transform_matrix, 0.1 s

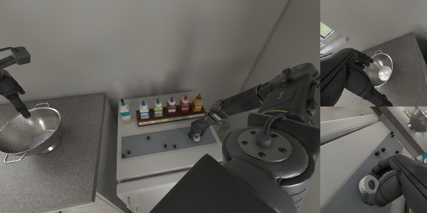R 281 -459 31, 0 0 -100, 45 89 0, 34, tips 13 15 104, 20 61 105, 6 61 105, -8 34 52, -17 33 48. L 510 31 447, 0 0 -100, -100 0 0, 81, tips 13 10 103, 18 -89 104, 3 -90 105, -11 -90 102, -24 -88 86. Base. Head -42 47. Camera 113 -56 689, 51 -45 -73, -67 -75 0
right matrix: -0.894 0.448 -0.001 0.281 0.448 0.894 0.002 -0.459 0.002 0.001 -1.000 0.031; gripper: 0.034; thumb: 0.013 0.015 0.104; index: 0.020 0.061 0.105; middle: 0.006 0.061 0.105; ring: -0.008 0.034 0.052; little: -0.017 0.033 0.048
left matrix: 0.001 -1.000 -0.002 0.510 -1.000 -0.001 0.002 0.031 -0.002 0.002 -1.000 0.447; gripper: 0.081; thumb: 0.013 0.010 0.103; index: 0.018 -0.089 0.104; middle: 0.003 -0.090 0.105; ring: -0.011 -0.090 0.102; little: -0.024 -0.088 0.086
base: 0.000 0.000 0.000
head: -0.728 0.819

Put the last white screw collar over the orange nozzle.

right matrix: -0.888 0.459 -0.003 0.303 0.459 0.888 0.003 -0.486 0.004 0.001 -1.000 0.081; gripper: 0.019; thumb: 0.014 0.026 0.102; index: 0.020 0.057 0.105; middle: 0.005 0.055 0.103; ring: -0.008 0.034 0.051; little: -0.017 0.033 0.046
left matrix: 0.001 -1.000 -0.003 0.510 -1.000 -0.001 0.002 0.031 -0.002 0.003 -1.000 0.448
head: -0.726 0.818
